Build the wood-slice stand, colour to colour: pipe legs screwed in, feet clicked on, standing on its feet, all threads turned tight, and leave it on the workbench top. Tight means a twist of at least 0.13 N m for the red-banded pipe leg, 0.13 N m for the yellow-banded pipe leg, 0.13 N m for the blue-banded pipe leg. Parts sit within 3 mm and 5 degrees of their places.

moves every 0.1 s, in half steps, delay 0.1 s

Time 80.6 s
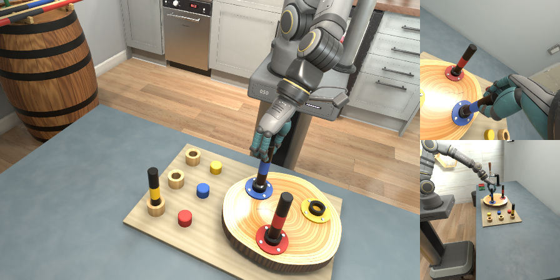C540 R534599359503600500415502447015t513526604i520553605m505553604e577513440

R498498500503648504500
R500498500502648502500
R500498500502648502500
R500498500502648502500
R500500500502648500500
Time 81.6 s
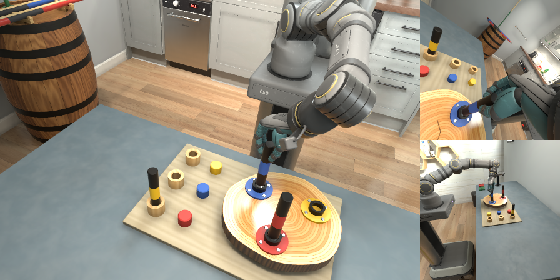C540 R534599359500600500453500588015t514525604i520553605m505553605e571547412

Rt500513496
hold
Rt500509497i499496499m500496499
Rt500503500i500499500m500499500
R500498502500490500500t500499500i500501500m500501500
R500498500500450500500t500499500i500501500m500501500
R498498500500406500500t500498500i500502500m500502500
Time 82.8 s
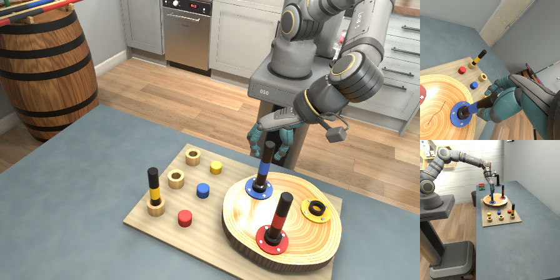C540 R534599358501600500402501521030t513518605i520561605m505561605e584528424

R502500502500352500500
R502502502498358500500i500501500
R500502502498364500500
R500500500498378500500
R496496500498390500500
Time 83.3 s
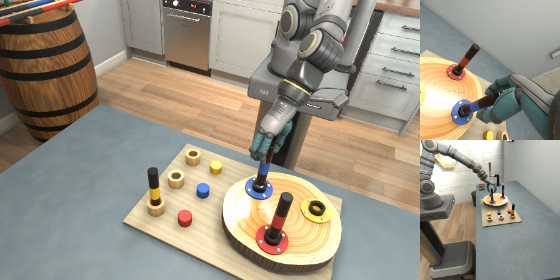C540 R534600359501600501429502429033t513516605i520562605m505562605e576513440

R496494498498402500500e397490538
R494494497498404500500
R496494498498404500500e396514523
R496496498496400498500
R497494496497388496500
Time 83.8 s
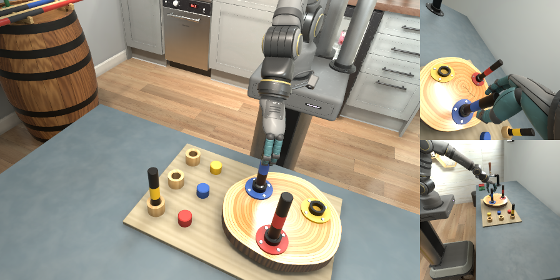C540 R534600359498600502491502400034t513516605i520562605m505562605e556510448

R499494496497374496500
R497494496499360496500
R496494498499354496500
R496498500500352496500
R496500500500352496500t500502500m500499500
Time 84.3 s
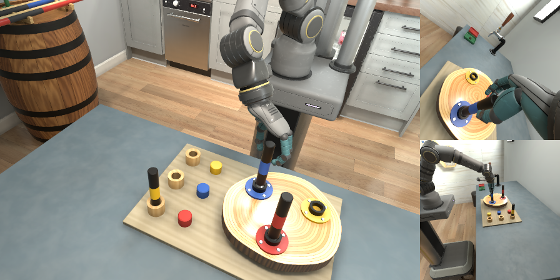C540 R534599358499600500572501431034t513516605i520562605m505562605e535521446

R498502502500352498500t500506500i500494500m500493500
R498502502500354498500i500489500m500490500
R498502504502386500500t500505500m500495500
R500500504502430500500t500505500i500496500m500495500
Rt500504500i500501500
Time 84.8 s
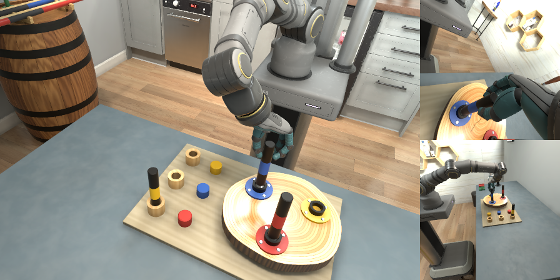C540 R534599358500600499598500518019t513522605i520554605m505555605e532545426

Rt500501500i500499500m500499500
Rt501506498i499496499m500498498
Rt501512496i499493498m500495497
R500498500500532500500t502514495i499493498m500494497
R500498500500576500500t501510497i499495499m500496499
R500498500500618500500e470390597
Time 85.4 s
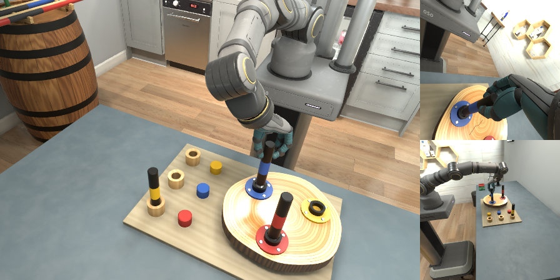C540 R534599359500600500597500523015t513525604i520552605m506552604e534548423

R500498502500640498500m499496499
R500498502500648498500
R500498502500650500500
R500500502500648500500t501512497i499494498m500495498
R500500502500648500500t501513496
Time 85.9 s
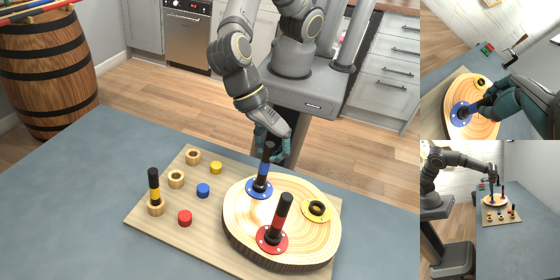C540 R534599359500600500579500439015t513524604i520552605m505552605e532526442

R500500502498638500500t502514496i499493498m500494498
R498500502500624502500
R498500502500612502500
R500500502500602502500m500493497
R500500500498596500500e608488477
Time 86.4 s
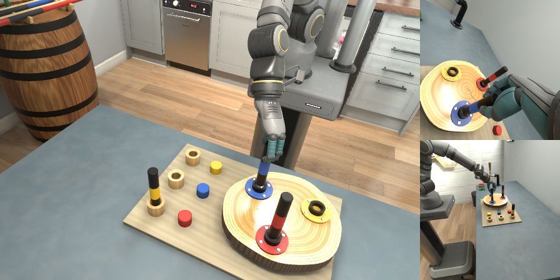C540 R534600359500600501499501400014t512525604i520552605m505553605e551511448

R500500500498594500500
R500500500500600500500e603510466
R500500500502610502500
R498498500501622504500
R498498500503634506500
